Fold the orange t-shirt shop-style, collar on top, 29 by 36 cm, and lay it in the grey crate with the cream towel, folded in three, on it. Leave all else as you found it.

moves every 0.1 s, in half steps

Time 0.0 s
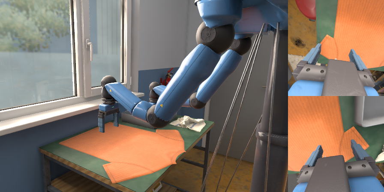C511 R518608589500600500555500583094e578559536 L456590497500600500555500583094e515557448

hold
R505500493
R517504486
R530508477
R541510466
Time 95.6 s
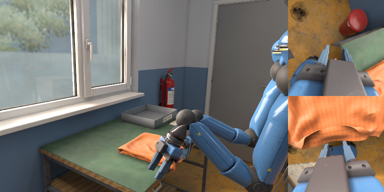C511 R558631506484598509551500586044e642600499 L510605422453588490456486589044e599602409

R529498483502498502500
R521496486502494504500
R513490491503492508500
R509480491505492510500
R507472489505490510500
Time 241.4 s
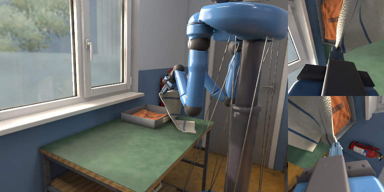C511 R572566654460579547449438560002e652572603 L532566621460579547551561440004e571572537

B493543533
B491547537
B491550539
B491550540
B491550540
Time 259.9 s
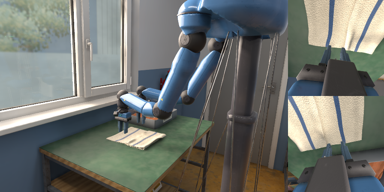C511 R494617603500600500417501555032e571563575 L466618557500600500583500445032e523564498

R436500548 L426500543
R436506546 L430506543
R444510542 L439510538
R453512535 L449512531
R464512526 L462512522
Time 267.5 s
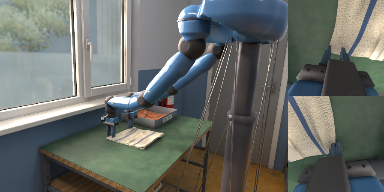C511 R476632616500600501417499555003e547550587 L447630568500600500583500445032e504554514

L502504500
L502508500
L502514500
L502516500
L500514500
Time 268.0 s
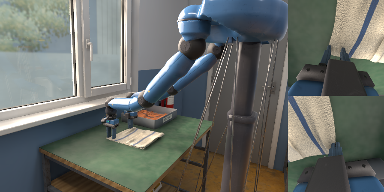C511 R476632616500600501417499555003e547550587 L448633568500600500583500445032e504554515

L500508500
L500506500
hold
hold
L500506500498500500490
L500506500498500500490
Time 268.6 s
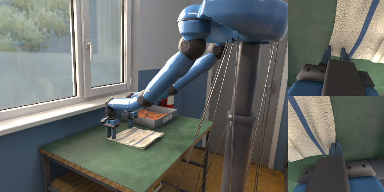C511 R476632616500600501417499555003e547550587 L448633568500600500583500445032e503553515

L500506500500500500490
hold
L500506500500500500490
L500506500500500498490
L500506500500500498490
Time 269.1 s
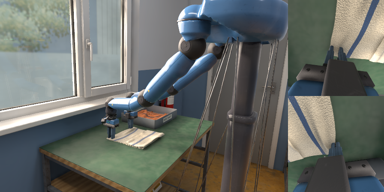C511 R476632616500600501417499555003e547550587 L448633568500600500583500445014e503553515

L500508498500500500493
L500506498500500500493
L500506498500500500493
hold
L502506498498500500495
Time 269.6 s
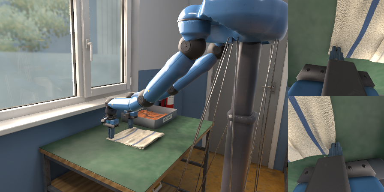C511 R476632616500600501417499555003e547550587 L448633568500600500583500445004e503553515

hold
hold
hold
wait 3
L502506498
L504506498
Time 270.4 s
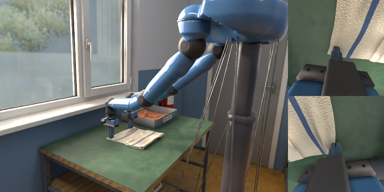C511 R476632616500600501417499555003e547550587 L448633568500600500583500445000e503553515

L506506495
hold
hold
hold
L502498498
L502492498
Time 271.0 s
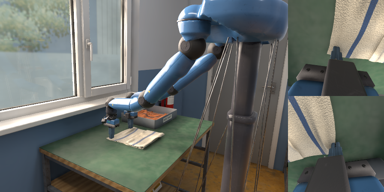C511 R476632616500600501417499555003e547550587 L448632568500600500583500445000e504554514

L500488500
L498486502
L498490500
hold
hold
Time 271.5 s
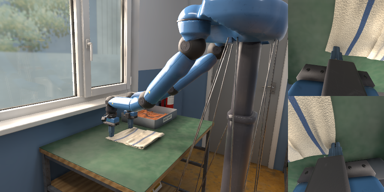C511 R476632616500600501417500555003e547550587 L448630567500600500583500445000e505555514

hold
L500500502500500500540
L500500502500500500540
L500500502500500500540
L500500500500500500540
L500502500500500500540
L500502500500500500530
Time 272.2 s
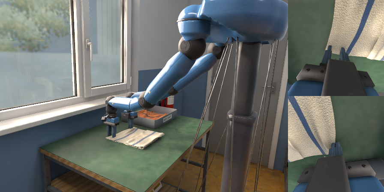C511 R476632616500600500417500555003e547550587 L448630568500600500583500445036e505555514

hold
hold
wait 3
L500504500
L500510502502500500500
L500514502
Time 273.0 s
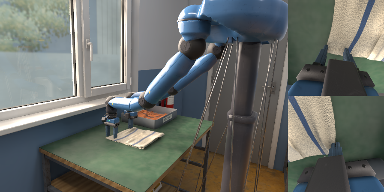C511 R476632616500600501417500555003e547550587 L448631568500600500583500445052e505555514

L500516500
L500512500
L500508500
hold
hold
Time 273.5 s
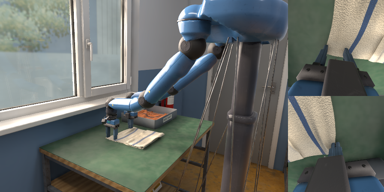C511 R477632616500600501417499555003e547550587 L448633568500600501583500445052e504554514

L500506500500500498490
L500506500500500500490
L500506500500500500490
L500506500500500500490
hold
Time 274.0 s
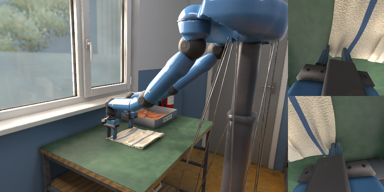C511 R476632616500600501417499555003e547550587 L448633568500600501583500445042e504554514

hold
hold
L502506498
L504506498
L506506497
